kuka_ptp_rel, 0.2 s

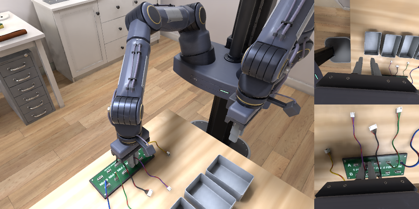R joints -9 77 17 46 -40 68 -53, 636 -27 31, 0 0 -100, 100 -9 0, 7. L joints -32 31 -36 101 -3 53 86, 461 209 178, 0 -1 -100, 100 -9 0, 23. Torso joints 536. Camera 906 283 634, -59 -46 -66, -62 78 0

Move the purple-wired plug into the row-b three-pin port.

R: PTP_REL {A1 -0.13, A2 -0.42, A3 0.06, A4 0.02, A5 0.14, A6 0.43, A7 -0.05}
R: GRIP(4.2)
L: PTP_REL {A1 0.04, A2 0.05, A3 0.02, A4 -0.06, A5 0.02, A6 0.02, A7 -0.02}
